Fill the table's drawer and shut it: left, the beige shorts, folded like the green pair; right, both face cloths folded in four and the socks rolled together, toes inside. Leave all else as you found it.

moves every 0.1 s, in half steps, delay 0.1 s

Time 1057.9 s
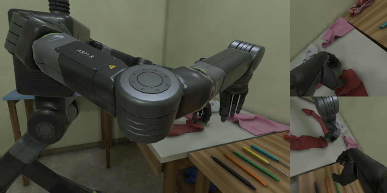C515 R565546379500600500542500591037t515521624i521573625m504573625r488573622l472575609e498515311 L566574432497600499408497461044t515483624i521424625m504424625r488423621l472421609e493517483

L499512502
L499510502
hold
hold
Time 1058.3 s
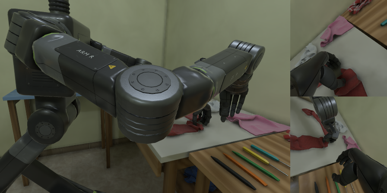C515 R565546379500600500542500591037t515521624i521573625m504573625r488573622l472575609e498515311 L567577432497600499408496461044t515483624i521424625m504424625r488423621l472421609e493518483

Lt500499500
hold
hold
L497500501
L497502501
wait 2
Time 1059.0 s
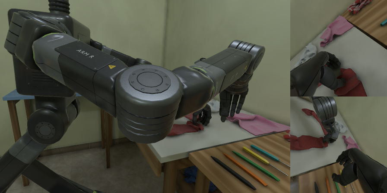C515 R565546379500600500542500591037t515521624i521573625m504573625r488573622l472575609e498515311 L567577432497600499408497461043t515482624i521424625m504424625r488423621l472421609e493519483

L499502502
hold
Li500499500
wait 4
Lt500495500i500504500m500504500r500505500l500506500
hold
L497500503i500504500m500504500r500505500l500506500
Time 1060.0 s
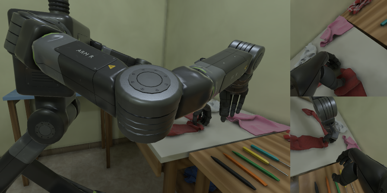C515 R565546379500600500542500591037t515521624i521573625m504573625r488573622l472575609e498515311 L567577432497600499408497461040t515481624i521426625m504426625r488426621l472425609e493519482

Lt500496500i500504500m500504500r500505500l500505500
Lt500496500i500504500m500504500r500505500l500505500
Lt500496500i500504500m500504500r500505500l500505500
Lt500495500i500504500m500504500r500505500l500505500
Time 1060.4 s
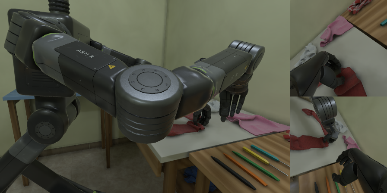C515 R565546379500600500542500591037t515521624i521573625m504573625r488573622l472575609e498515311 L567577432497600498408496461031t515477624i521431625m504431625r488432621l472432609e493519483

Lt500495500i500504500m500504500r500505500l500505500
L497502501t501495500i500504500m500504500r500505500l500505500
L496502500t501495500i500504500m500504500r500505500l500505500
L491502500t501495500i500504500m500504500r500505500l501505500
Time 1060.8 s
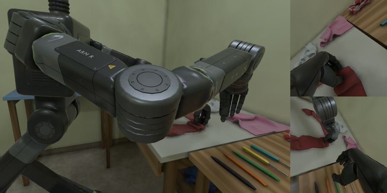C515 R565546379500600500542500591037t515521624i521573625m504573625r488573622l472575609e498515311 L566577431497600498408496461021t514472625i521436625m504436625r488438622l472438609e493519483

L491502500t501495500i500504500m500504500r500505500l501505500
L491502500t500495500i500505500m500504500r500505500l500505500
L492502499t500495500i500505500m500504500r500505500l500505500
L489502500t500495500i500505500m500504500r500505500l500505500
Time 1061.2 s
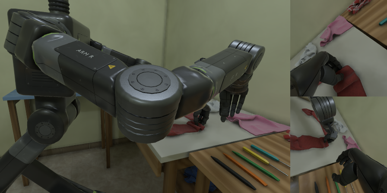C515 R565546379500600500542500591037t515521624i521573625m504573625r488573622l472575609e498515311 L565577431497600499408497461010t515466625i521441625m504441625r488445622l472444609e493519483

L489502500t500494500i500506500m500505500r500505500l500505500
L491502500t500495500i500506500m500505500r500505500l500504500
L489502500t500495500i500507499m500505500r500505500
L489502500t500494500i500508498m500505500
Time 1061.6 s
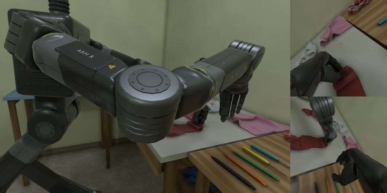C515 R565546379500600500542500591037t515521624i521573625m504573625r488573622l472575609e498515311 L564577430497600499408497461000t514461625i521445627m504446625r488451622l472450609e492519483

L489502500t501493500m500505500
L489504500t501496499i500504499m500502500
L489504500t502483494i499511496m501505497
L491504500t503469487i498519492m501510495
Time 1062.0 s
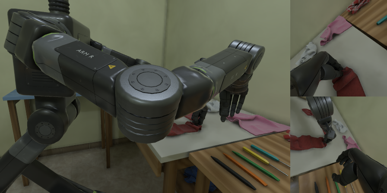C515 R565546379500600500542500591037t515521624i521573625m504573625r488573622l472575609e498515311 L562577430497600499408497461000t514460626i522447627m504448627r488453622l472451609e492519484

L493502501t505461482i497524489m501513494
hold
L497502503
hold
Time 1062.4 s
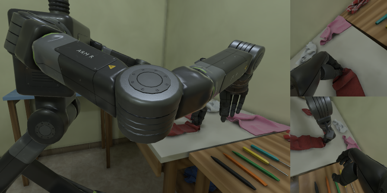C515 R565546379500600500542500591037t515521624i521573625m504573625r488573622l472575609e498515311 L562577430497600499408497461000t514457625i522447626m501450626r488454622l472451609e492520484

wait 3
L497490501501500498500
L497484503502500496500
L498476504502500495500
L497474503502500495500
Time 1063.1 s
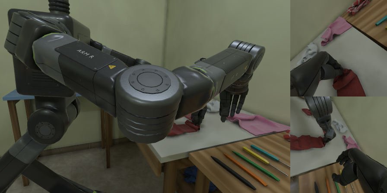C515 R566546379500600500542500591037t515521624i521573625m504573625r488573622l472575609e498515311 L562575430498600499408498461000t514457625i522447626m501450626r488454622l472451609e492519484

L497470503
L497470503502500496500
L498468504502500496500
L497466503502500495500
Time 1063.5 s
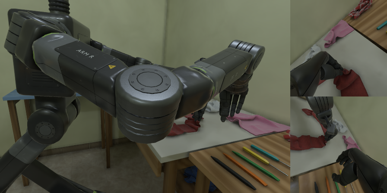C515 R565546379500600500542500591037t515521624i521573625m504573625r488573622l472575609e498515311 L562570430502600501408502461000t514457625i522447626m501450626r488454622l472451609e492517486

L495466502502502495500
L493464501500504496500
L492462503500504496500
L489460504502504496500e502478514
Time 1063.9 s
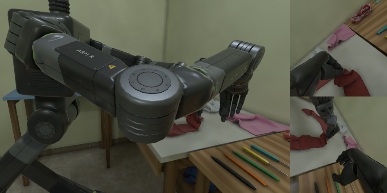C515 R565546379500600500542500591037t515521624i521573625m504573625r488573622l472575609e498515311 L561563430505600502407505463000t514457625i522447626m501450626r488454622l472451609e493515487

L486460502502504495500e503476512
L484458501502504495500
L481456502502506496500
L482456501502506496500
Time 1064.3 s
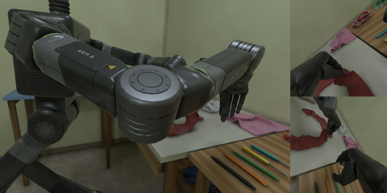C515 R565546379500600500542500591037t515521624i521573625m504573625r488573622l472575609e498515311 L559555430509600503406509466000t514457625i522447626m501450626r488454622l472451609e493511490

L487472500
hold
hold
hold
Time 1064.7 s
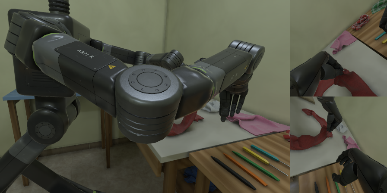C515 R565546379500600500542500591037t515521624i521573625m504573625r488573622l472575609e498515311 L557550430510599504406511468000t514457625i522448626m501450626r488454622l472451609e493508492

hold
L483470499
L470444498499502497500
L464428497499504497500
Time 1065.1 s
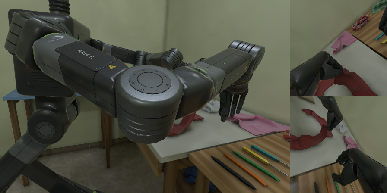C515 R566546379500600500542500591037t515521624i521573625m504573625r488573622l472575609e498516311 L555547430510599504406511468000t514457625i522448626m501450626r488454622l472451609e493508492

L463430499501506498500e501464512
L465430500e501460512
L469434501500504500500
L471434502500504500500
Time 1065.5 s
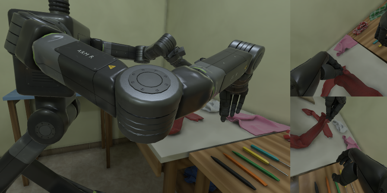C515 R565546379500600500542500591037t515521624i521573625m504573625r488573622l472575609e498515311 L548533429512599503405512471000t514457625i522448626m501450626r488454622l472451609e493501495

L472432505501504498500
L472430505501504498500
L473430507499504497500e496448509
L475428511499504497500e491432516
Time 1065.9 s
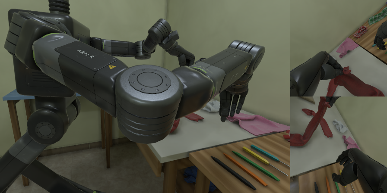C515 R565546379500600500542500591037t515521624i521573625m504573625r488573622l472575609e498515311 L543519430513599503404513474000t514457625i522448626m501450626r488454622l472451609e493494496

L476424515501504498500e486426522
L474420519500506500500e479426526
Re501502503 L474416523500506500500e472418527
L474414528501504498500e469426525
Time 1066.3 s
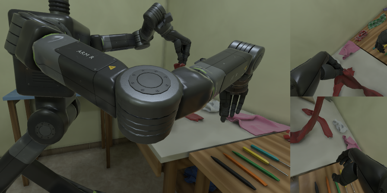C515 R565546379500600500542500591037t515521624i521573625m504573625r488573622l472575609e498516311 L538503433514599503404515477000t514457625i522448626m501450626r488454622l472451609e490480500

L474418532501504498500e470448528
L475428537501506498500e464452532
L478436538e460454535
L479452541501504498500
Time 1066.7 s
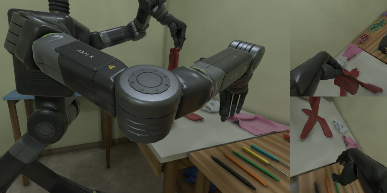C515 R565546379500600500542500591037t515521624i521573625m504573625r488573622l472575609e498516311 L533487439516599503403516481000t514457625i522448626m501450626r488454622l472451609e483467506

L482466540499506497500
L485482542498506499500
L486492544500506500500
L487496547500506500500
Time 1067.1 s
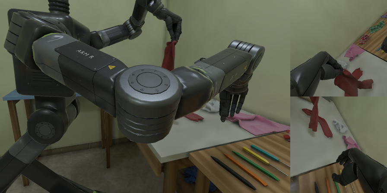C515 R565546380500600500542500591037t515521624i521573625m504573625r488573622l472575609e498516311 L530482448517599502403517484000t514457625i522448626m501450626r488454622l472451609e476464514

L487496549500508500500
L484496550500508500500
L485496552500506500500
L486496555500506500500
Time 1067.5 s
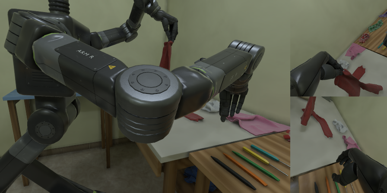C515 R565546380500600500542500591037t515521624i521573625m504573625r488573622l472575609e498516311 L527481458517599501402517489000t514457625i522448626m501450626r488454622l472451609e469468522

L486496555500508500500
L487496558500508500500e452516538
L486496560500506500500e447516540
L484498563500506500500e451524535
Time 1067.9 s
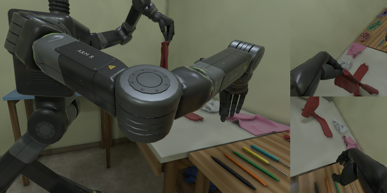C515 R565546380500600500542500591037t515521624i521573625m504573625r488573622l472575609e498516311 L525481470517599500402517494000t514457625i522448626m501450626r488454622l472451609e460472530

L485496566500506500500e455532532
L487498567500508500500e451530530
L488498569500506500500
L487496571500506500500
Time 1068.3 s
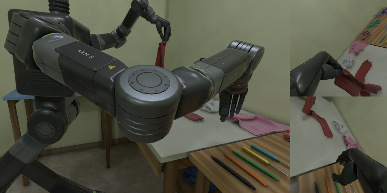C515 R565546380500600500542500591037t515521624i521573625m504573625r488573622l472575609e498516311 L522481483517599499401517499000t514457625i522448626m501450626r488454622l472451609e450477537

L488498574500506500500
L490496575501508498500
L491498573503506499500
L493498545500504500500
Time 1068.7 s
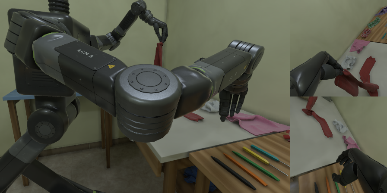C515 R565546380500600500542500591037t515521624i521573625m504573625r488573622l472575609e498516311 L520481499518598499402518504000t513457625i522448626m501450626r488454622l472451609e439481542

L495498515500502500500
hold
hold
hold
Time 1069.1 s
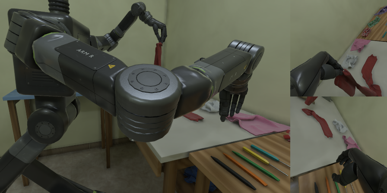C515 R565546380500600500542500591037t515521624i521573625m504573625r488573622l472575609e498516311 L520481503517598498402517505000t513457625i522448626m501450626r488454622l472451609e435483543

hold
L497496497
L498496495
hold
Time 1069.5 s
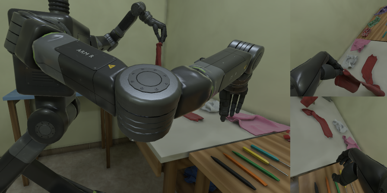C515 R565546380500600500542500591037t515521624i521573625m504573625r488573622l472575609e498516311 L520481503517598499402517505000t513457625i522448626m501450626r488454622l472451609e436483543

hold
hold
hold
hold
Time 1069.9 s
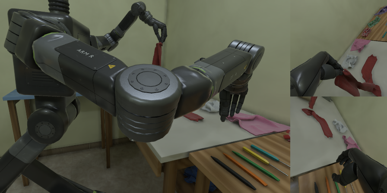C515 R565546380500600500542500591037t515521624i521573625m504573625r488573622l472575609e498516311 L520481503517598499402517505000t513457625i522448626m501450626r488454622l472451609e436483543

hold
hold
hold
hold
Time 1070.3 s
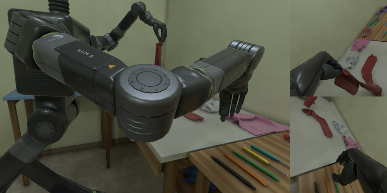C515 R565546380500600500542500591037t515521624i521573625m504573625r488573622l472575609e498516311 L520481503517598499402517505000t513457625i522448626m501450626r488454622l472451609e436483543

hold
L480498500500510500500
L464500501500520500500
L459502503500524500500
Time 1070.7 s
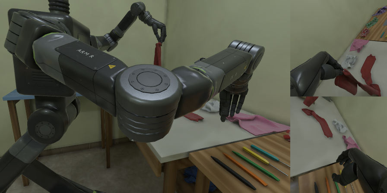C515 R566546380500600500542500591037t515521624i521573625m504573625r488573622l472575609e498516311 L518481503517599498402517510000t513457625i522448626m501450626r488454622l472451609e435483543

L463504503500524500500
L471508502500524500500
L478510501500524500500
L483512499500524500500
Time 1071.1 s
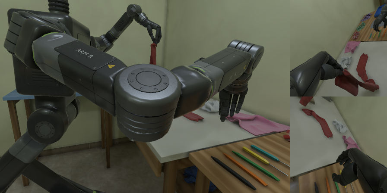C515 R565546380500600500542500591037t515521624i521573625m504573625r488573622l472575609e498516311 L511482504517598495405517526000t513456625i522448626m501450626r488454622l472451609e427485544

L487512499500526500500
L489514500500524500500
L492514499500524500500
L494516499500524500500
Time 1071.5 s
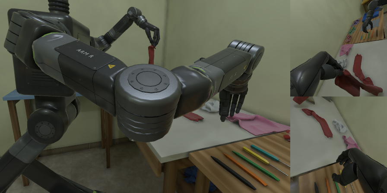C515 R565546380500600500542500591037t515521624i521573625m504573625r488573622l472575609e498516311 L509486504516598492411517543000t513456625i522448626m501450627r488454622l472451609e423487545

L498518499500522500500
L503522497500514500500
L511526494
L521532492
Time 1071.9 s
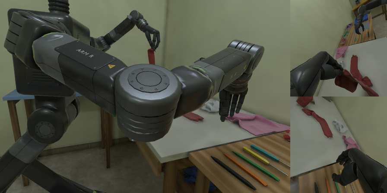C515 R565546380500600500542500591037t515521624i521573625m504573625r488573622l472575609e498516311 L509490504514598490418517554000t513456625i522449626m501450627r488454622l472451609e422488545

L530536492
L533538491
L533538491
L531536490500502500500
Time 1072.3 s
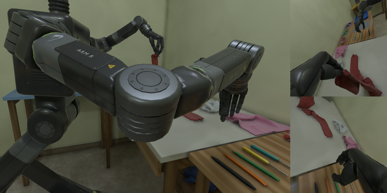C515 R565546380500600500542500591037t515521624i521573625m504573625r488573622l472575609e498516311 L516498502514599490417517554000t513456625i522449626m501450627r488454622l472451609e424489545

L531532490502504501500
L531530490502506501500e522500499
L529532489500506500500
L528530491501504498500
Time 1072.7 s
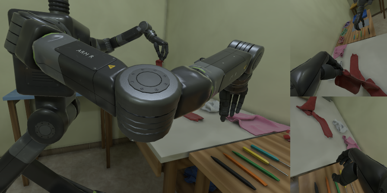C515 R565546380500600500542500591037t515521624i521573625m504573625r488573622l472575609e498516311 L522506501513599490419516557000t513456625i522449626m501450627r488454622l472451609e429490544

L529532489503506499500
L530530487502506501500
L530530487500506500500
L532530488500504500500
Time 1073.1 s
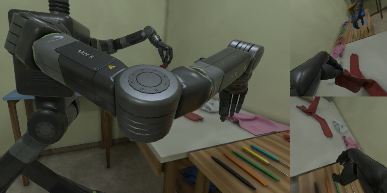C515 R565546380500600500542500591037t515521624i521573625m504573625r488573622l472575609e498516311 L529513499512599491421515560000t513456625i522448626m501450627r488454622l472451609e435491543

L532530488502504501500
L533530486502506501500
L533530486
L533530484500506500500
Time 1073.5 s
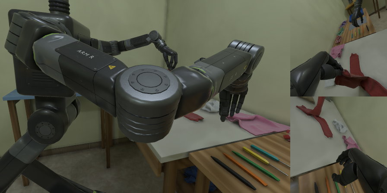C515 R565546380500600500542500591037t515521624i521573625m504573625r488573622l472575609e498516311 L536520496511599490424515563000t513456625i522449626m501450627r488454622l472451609e442493542

L533528484
L533528484502506501500
L533528486
L533528484500506500500
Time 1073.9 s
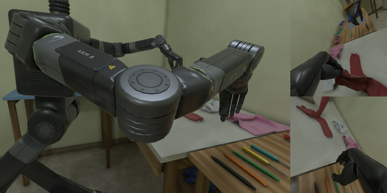C515 R565546380500600500542500591037t515521624i521573625m504573625r488573622l472575609e498516311 L544526494510599491426514566000t513456625i522449626m501449627r488454622l472451609e449495539

L533526484500506500500
L521516488
hold
hold
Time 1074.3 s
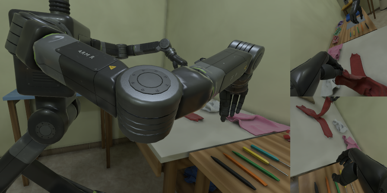C515 R566546380500600500542500591037t515521624i521573625m504573625r488573622l472575609e498516311 L549531491509599490428513568000t513456625i522449626m501449627r488454622l472451609e456498536

L497496501501500498500
hold
hold
hold
hold
